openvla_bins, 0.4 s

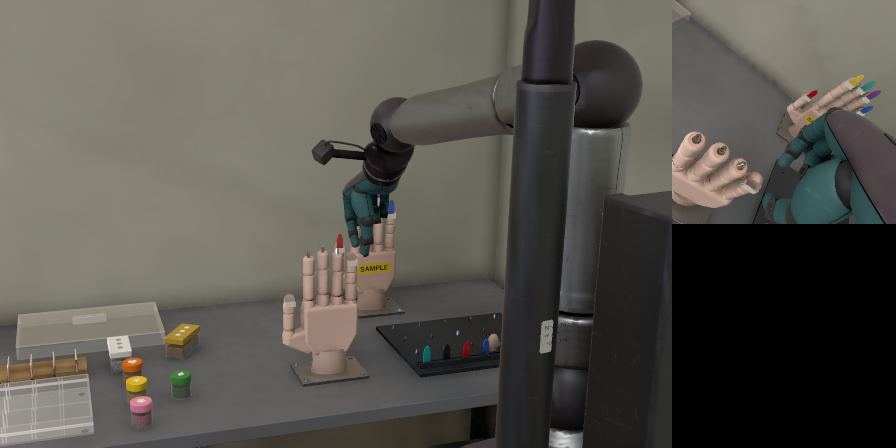R 37 30 1414, 0 96 28, -30 -27 91, 16, tips 15 25 124, 15 69 125, 7 43 73, -10 41 65, -22 40 58. Camera 616, 1 -96 -27

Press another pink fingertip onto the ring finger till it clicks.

194 131 162 136 71 104 42 128 128 128 128 128 128 128 128 128 128 127 128 129 127 129
